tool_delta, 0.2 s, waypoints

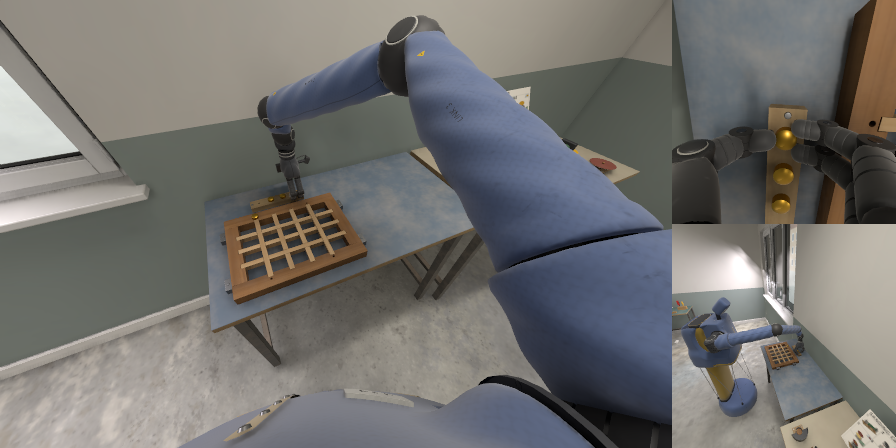R -180 621 748, 1 100 0, 40 0 -92, 16, tips 0 -20 158, 15 17 160, -15 19 159. Base. Head -5 47. Camera 644, 0 74 68, 100 0 0

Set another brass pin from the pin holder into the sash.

R501500499500500500485t500502500i500498500m500497499
